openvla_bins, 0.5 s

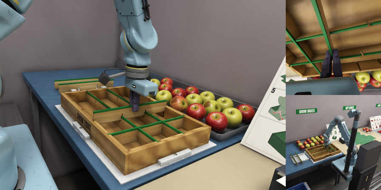R -27 33 636, -9 95 29, -58 -29 76, 4. Base. Camera 299, 8 -95 -30

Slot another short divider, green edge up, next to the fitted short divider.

126 146 134 129 128 127 0 128 128 128
